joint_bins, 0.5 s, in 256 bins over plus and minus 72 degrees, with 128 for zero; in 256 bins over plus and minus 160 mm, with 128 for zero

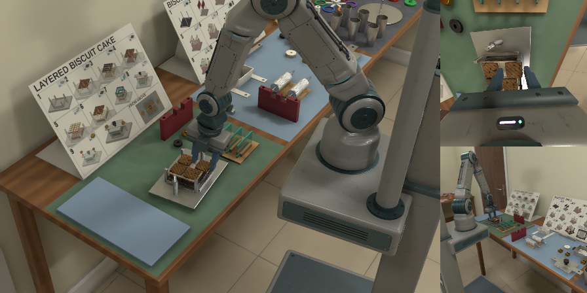R joints -33 30 -15 135 30 9 82, 422 117 869, 14 0 -99, -99 1 -14, 45. Torso joints 555. Base. Camera -145 1244 1982, 32 -70 -64, -91 -42 1

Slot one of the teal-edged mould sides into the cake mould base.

128 130 127 124 127 131 128 105 128 128 128 128
